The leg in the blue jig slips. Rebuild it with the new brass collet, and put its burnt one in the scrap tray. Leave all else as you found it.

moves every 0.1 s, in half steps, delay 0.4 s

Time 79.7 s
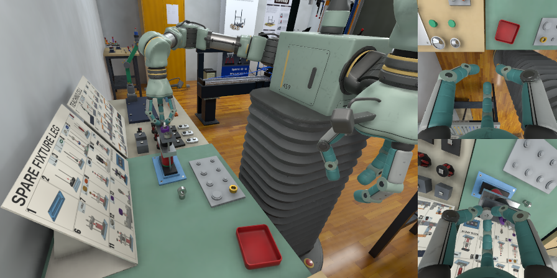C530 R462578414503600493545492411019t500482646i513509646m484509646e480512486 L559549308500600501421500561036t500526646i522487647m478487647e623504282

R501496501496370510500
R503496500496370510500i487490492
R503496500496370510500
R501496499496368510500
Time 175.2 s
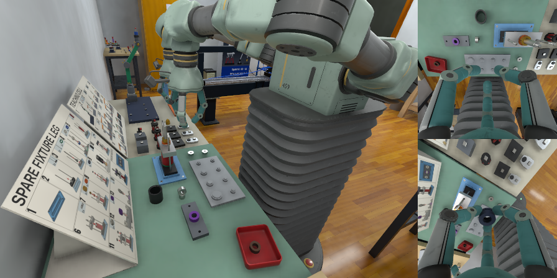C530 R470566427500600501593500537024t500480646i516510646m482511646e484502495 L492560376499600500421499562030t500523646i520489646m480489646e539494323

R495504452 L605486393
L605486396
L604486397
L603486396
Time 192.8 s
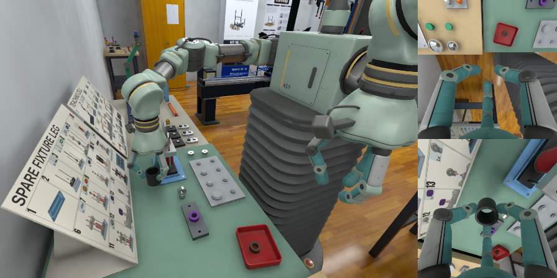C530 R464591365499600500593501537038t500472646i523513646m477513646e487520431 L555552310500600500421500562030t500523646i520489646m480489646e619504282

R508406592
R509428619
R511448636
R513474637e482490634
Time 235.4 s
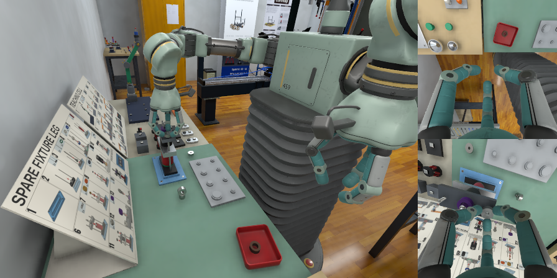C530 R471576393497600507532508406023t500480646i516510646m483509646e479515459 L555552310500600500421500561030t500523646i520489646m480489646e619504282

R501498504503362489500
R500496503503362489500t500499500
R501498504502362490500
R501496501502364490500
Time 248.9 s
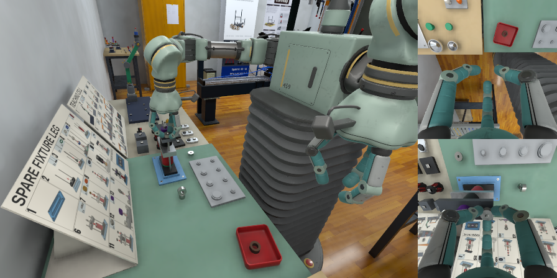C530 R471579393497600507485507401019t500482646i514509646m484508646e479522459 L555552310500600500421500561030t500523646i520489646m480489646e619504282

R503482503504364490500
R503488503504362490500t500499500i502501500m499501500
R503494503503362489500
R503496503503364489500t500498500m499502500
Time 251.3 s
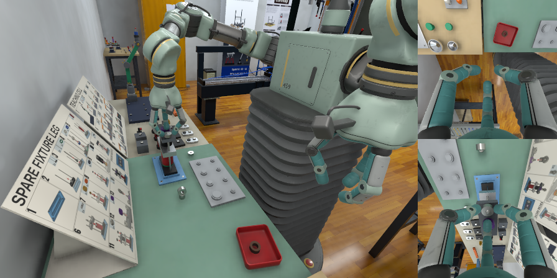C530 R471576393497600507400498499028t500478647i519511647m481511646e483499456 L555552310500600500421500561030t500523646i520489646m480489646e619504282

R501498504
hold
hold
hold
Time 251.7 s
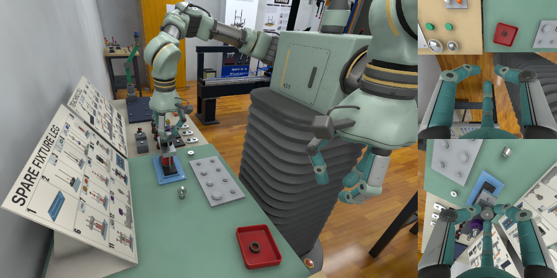C530 R471578393497600507408500460028t500478647i519511647m481511646e483499456 L555552310500600500421500562030t500523646i520489646m480489646e619504282

Rt500506500i495497500m504498500
hold
Rm504498500
Rt500503499i496498498m502498499
Rt500508496i489494494m509494495
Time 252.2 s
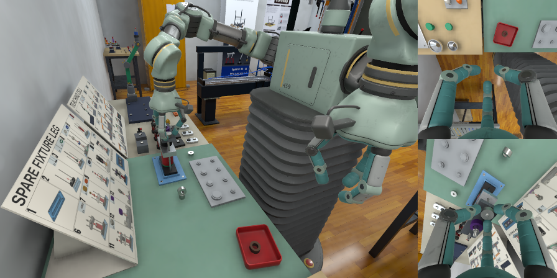C530 R471578393497600507408500460026t500480647i518511647m482511646e483499456 L555552310500600500421500562030t500523646i520489646m480489646e619504282

Rt500513493i484490490m515491491
R501498504500524503500t500514492i482489489m517490490
R503496503499568504500t500514493
R503496503497608508500t500510496i488492494m510493495
R501496501496628510500e494522500
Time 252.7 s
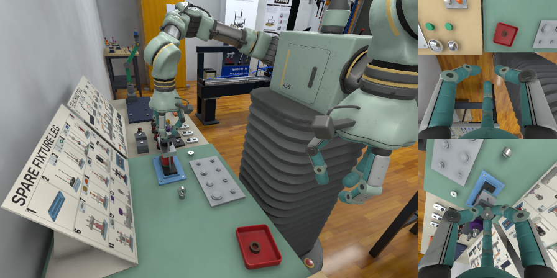C530 R471579393497600507408500460019t500483647i515509646m484509646e483499456 L555552310500600500421500561030t500523646i520489646m480489646e619504282

R501496501496632510500t500510495i487492493m511492494
R501496504496632510500t500510495i488492493m510492494
R501496504496632510500i487492492m511491493
R503498503496632510500t500512495i485491492m512490493
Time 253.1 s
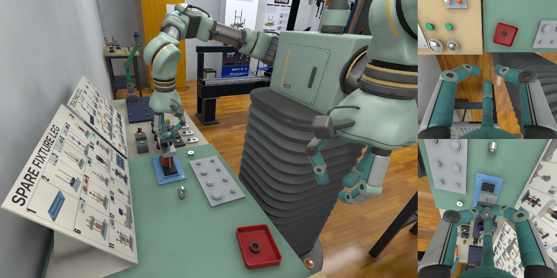C530 R471579393497600507401496514019t500483646i515509647m485510646e482501456 L555552310500600500421500561030t500523646i520489646m480489646e619504282

R501498501496632510500t500513494i483490490m513489492
R503496503496632510500t500514493i482490489m514488491
R503496503497632511500
R503496503498632510500i482489489
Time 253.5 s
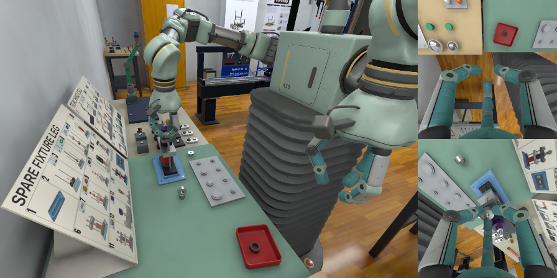C530 R471579393497600507443493582018t500483646i515509647m485510646e481504457 L555552310500600500421500562030t500523646i520489646m480489646e619504282

R501496501497634508500
R503496503496634510500
R503496503497632511500
R503496503497632511500
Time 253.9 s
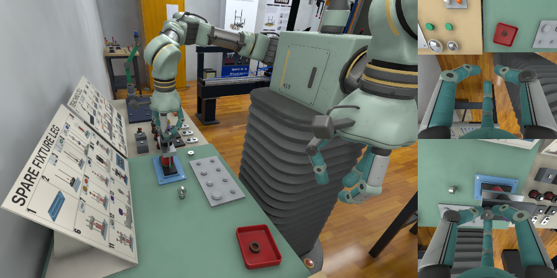C530 R471579393497600507522494597018t500484646i515509647m486510645e481506458 L555552310500600500421500561030t500523646i520489646m480489646e619504282

R501496501496632510500t500512494i484490490m511490493
R501496501496632510500t500514493i482490489m512489492
R501496501496632510500m512489493
R501496501498632510500
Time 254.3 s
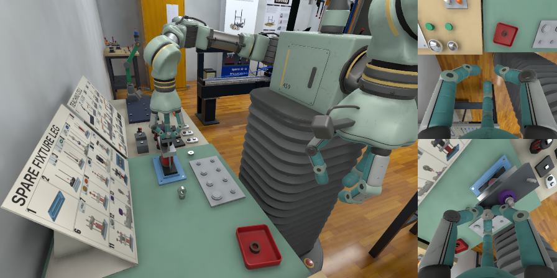C530 R471579393497600507587499550018t500483646i515509647m486509645e480510458 L555552310500600500421500561030t500523646i520489646m480489646e619504282

R501496504498634510500
R503496503497632508500
R503496503496628510500
R503496503496618510500
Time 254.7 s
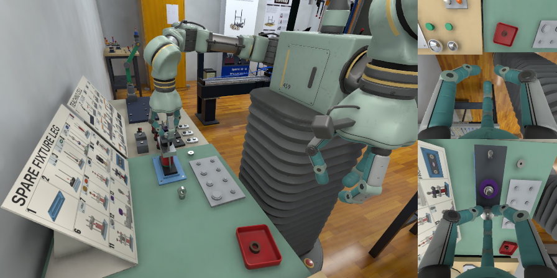C530 R471579393497600507595505470018t500483646i515509647m486509645e479514459 L555552310500600500421500561030t500523646i520489646m480489646e619504282

R500496503497608508500
R500496503498596507500e500526494
R501496501500580506500t500511496i488492494m508492496
R503496503499564504500
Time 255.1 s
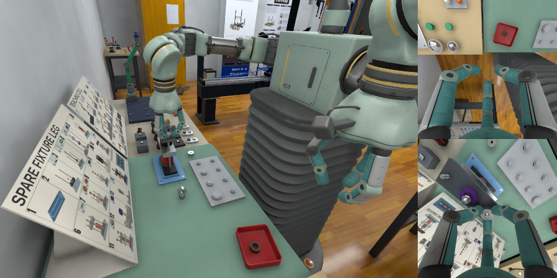C530 R471579393497600507545507411018t500483646i514509646m485509645e479518459 L555552310500600500421500561030t500523646i520489646m480489646e619504282

R503496503499544504500t500511495i489492494
hold
hold
hold
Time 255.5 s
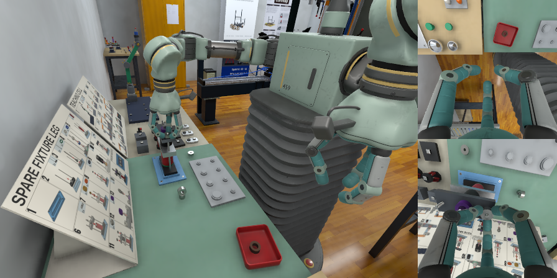C530 R471579393497600508493507401019t500482647i514508646m484508646e479522459 L555552310500600500421500562030t500523646i520489646m480489646e619504282

Rt500509496i492494495m507494496
Rt500503499i497498499m502498499
Rt500499500i501500500m499500500
Rt500498500i502501500m498501500
Rt500497500i502501500m497501500
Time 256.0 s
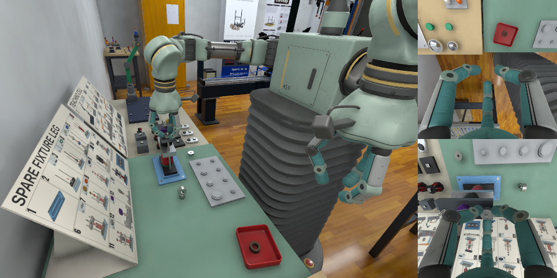C530 R471579393497600507483507402019t500482647i515509646m484509646e479523459 L555552310500600500421500562030t500523646i520489646m480489646e619504282

Rm498501500
hold
Ri501501500m501500500
R500494503499500499500t500500499m501500500
R500474503494500497500i501500500
R501452504490500496500i501500500
R503430509489492497500
R507426516490478496500
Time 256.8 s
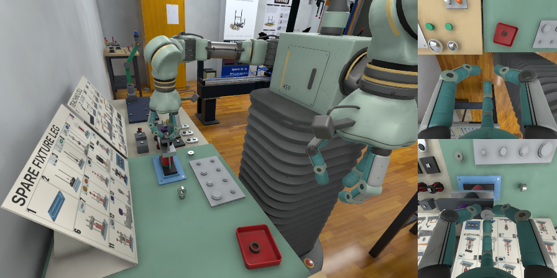C530 R471579393497600507483507402026t500479647i517510647m481510646e479522459 L555552310500600500421500561030t500523646i520489646m480489646e619504282

R514446531493438496500
R523478550497400497500
R528504564500372500500
R530516568500364500500
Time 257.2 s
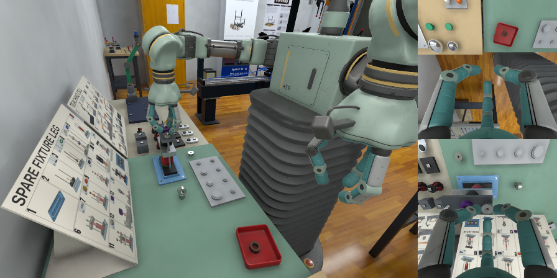C530 R471570393499600502486502401026t500479646i518511647m482510646e479517463 L555552310500600500421500561030t500523646i520489646m480489646e619504282

R530522568500362500500
R530524566501362499500
R530526566500362500500
R530530566501362499500
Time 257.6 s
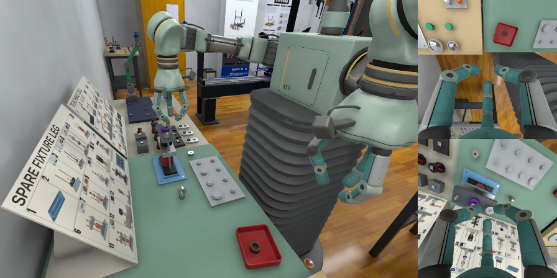C530 R475566401500600500546500411026t500479646i518511647m482510646e479513473 L555552310500600500421500561030t500523646i520489646m480489646e619504282

R530542568500362500500
R530552566500364500500
R527568560500376500500
R523580550500392500500
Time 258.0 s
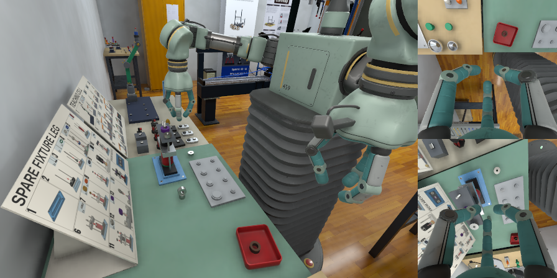C530 R480571413500600500597500477026t500479646i518511647m482510646e480512485 L555552310500600500421500562030t500523646i520489646m480489646e619504282

R518586539500422500500
R512586524500448500500
R507580513500474500500
R504576507
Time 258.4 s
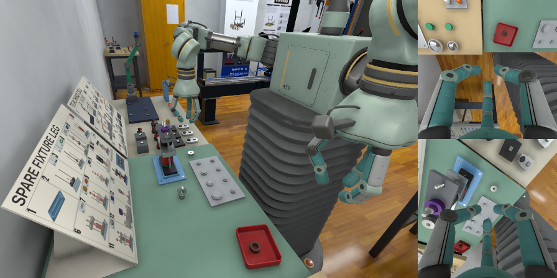C530 R485582424500600500583500555026t500479646i518511647m482510646e482515495 L555552310500600500421500561030t500523646i520489646m480489646e619504282

R501566504500498500500
R503554503
R501534501
hold
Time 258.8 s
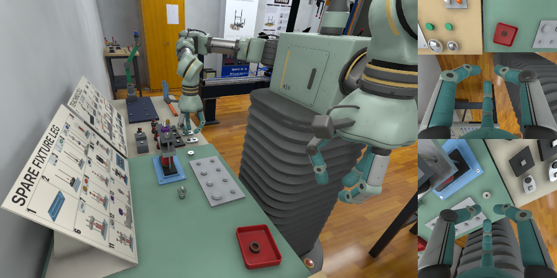C530 R487598428500600500562500578026t500479646i518511647m482510646e482523496 L555552310500600500421500561030t500523646i520489646m480489646e619504282

hold
hold
hold
hold
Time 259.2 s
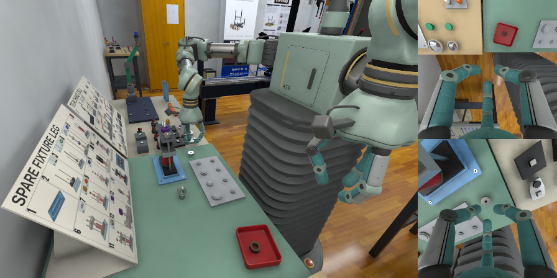C530 R487607428500600500562500579026t500479646i518511647m482510646e482528495 L555552310500600500421500562030t500523646i520489646m480489646e619504282

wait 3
R501498501
hold
hold
R501514499t500497500i502501500m497502500
R503530497
R503546497t500498500i502501500
R501550499
R501544501
R501534501
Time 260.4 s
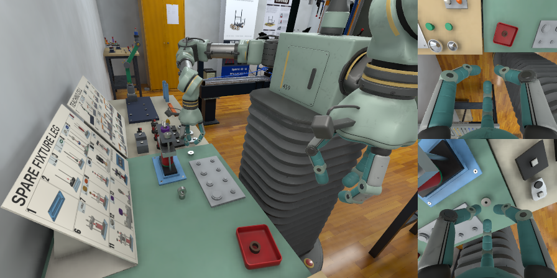C530 R487608428500600500562500578029t500477646i519511647m481511646e481530495 L555552310500600500421500561030t500523646i520489646m480489646e619504282

R503526503
R503520503
R501512501
R501504501
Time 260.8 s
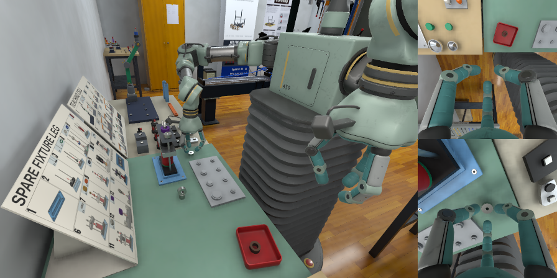C530 R487617427500600500562500578032t500476646i521512647m479512646e482535493 L555552310500600500421500561030t500523646i520489646m480489646e619504282

hold
hold
hold
Rt500505500i495497500m504498500
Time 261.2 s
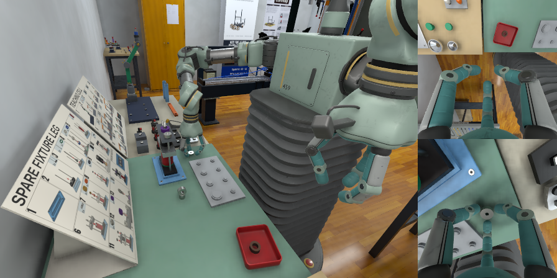C530 R487621427500600500562500578032t500476646i521512647m479512646e482537493 L555552310500600500421500562030t500523646i520489646m480489646e619504282

hold
Rt500505500i495497500
Rt500505500i496498500m504498500
Rt500500499i499499499
Rt500499499m504498500
Rt500506497i492495496m505497497
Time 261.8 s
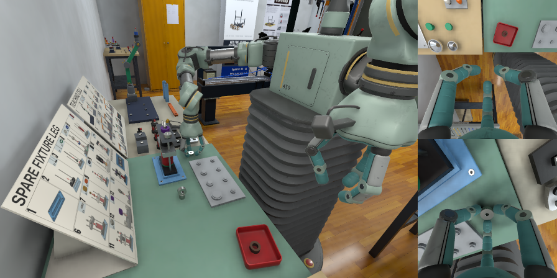C530 R487621427500600500562500578024t500480647i517510647m482511646e482537493 L555552310500600500421500561030t500523646i520489646m480489646e619504282

Rt500512496i486492493m510494494
Ri486492493m510494494
hold
R501486501
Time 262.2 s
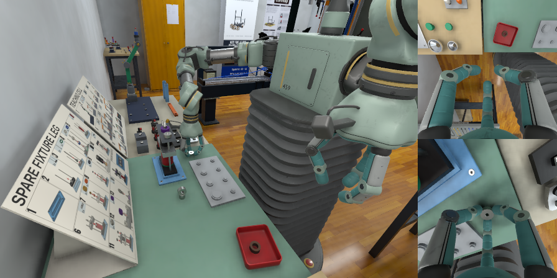C530 R487621427500600500562500578022t500480646i516509647m484509647e482537493 L555552310500600500421500561030t500523646i520489646m480489646e619504282

R501468501
R501442501i489491494
R501424501
R501408501
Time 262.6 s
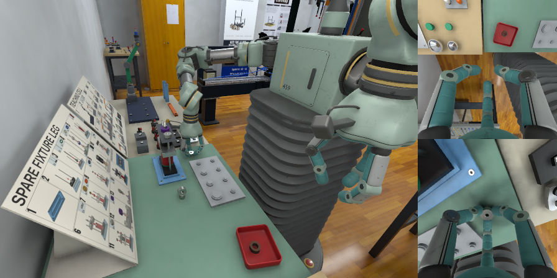C530 R487621427500600500562500578018t500482646i514509646m485509646e482537493 L555552310500600500421500561030t500523646i520489646m480489646e619504282

R501398501
R500390503500496500500
R497386500500488500500
R490386496500466500500e504418499
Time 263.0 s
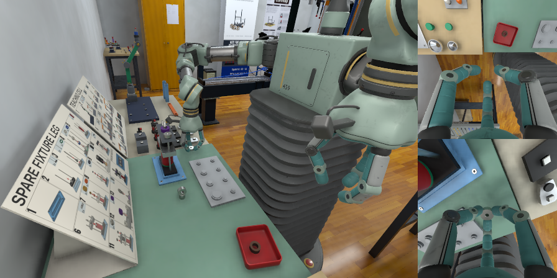C530 R487611427500600500562500578018t500482647i514509646m485509646e481530495 L555552310500600500421500562030t500523646i520489646m480489646e619504282

R482392490501436499500
R471404484501406499500
R465426481501386499500t500511495i488490493m510493494
R461444482500376500500t500513494i486489492m512492493
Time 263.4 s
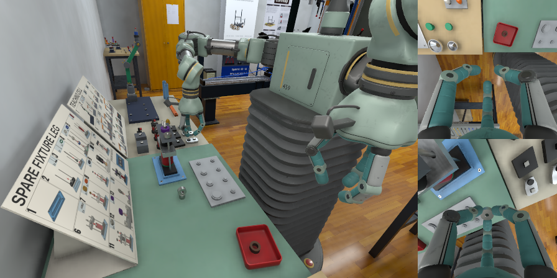C530 R486591427500600500558501581018t500482647i514509646m485509646e482517496 L555552310500600500421500561030t500523646i520489646m480489646e619504282

R461458482500372500500t500514493i485488491m514491492
R461468482499372499500t500515493i484488490
R461476479499370499500
R461482479499370501500
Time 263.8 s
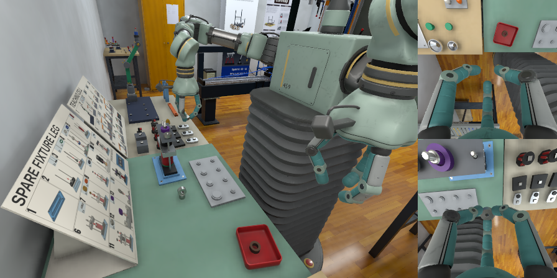C530 R481575424500600500504499600018t500482647i514509646m485509645e483504493 L555552310500600500421500561030t500523646i520489646m480489646e619504282

R459486481499370501500
R459488481499372501500
R459490481499372501500
R465494481499380501500
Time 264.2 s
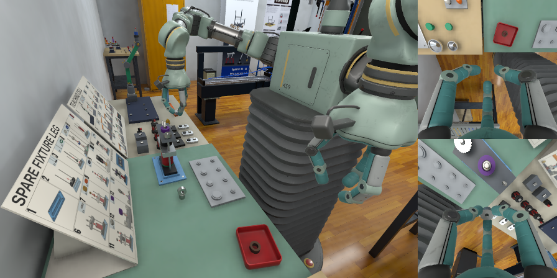C530 R474570420501600500431500572018t500482646i514508646m485509645e483499488 L555552310500600500421500561030t500523646i520489646m480489646e619504282

R471496487500398500500
R480496491500428500500
R489496497500460500500
hold
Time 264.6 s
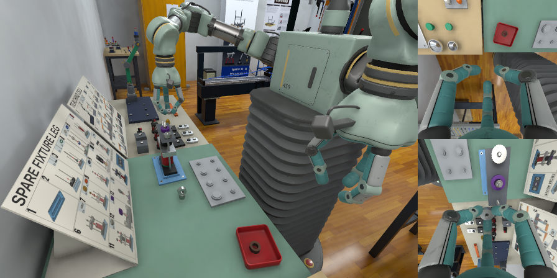C530 R466568416500600500400500501018t500482646i514508646m485509645e483496483 L555552310500600500421500561030t500523646i520489646m480489646e619504282

Rt500511495i490490494m508493495
hold
hold
hold
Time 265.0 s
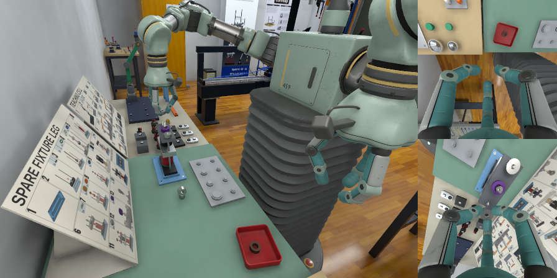C530 R462568414500600500408500460018t500482646i514508646m485509645e483496481 L555552310500600500421500561030t500523646i520489646m480489646e619504282

hold
R500500503
R500504503
R500508503
R500510503
R500510503
R500510503
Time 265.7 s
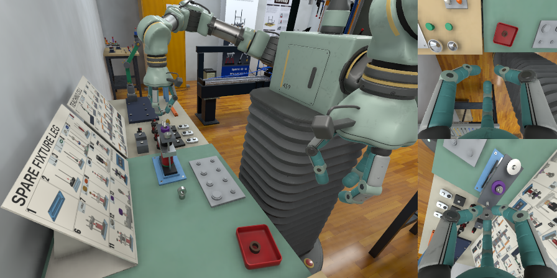C530 R462568414500600500408500460018t500482646i514508646m485508645e483496481 L555552310500600500421500561030t500523646i520489646m480489646e619504282

R503512503
R503512503
R503512503
R500510503
